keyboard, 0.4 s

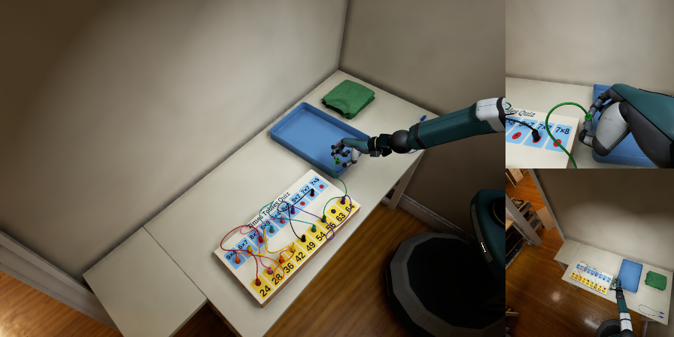R 231 954 745, -56 80 -22, -50 -10 86, 2, tips 17 34 106, 19 58 107, 6 44 63. Base. Camera 1098, -6 79 61, 100 8 0

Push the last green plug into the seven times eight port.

> a13 f39 s18 k7 e4 j3 x2
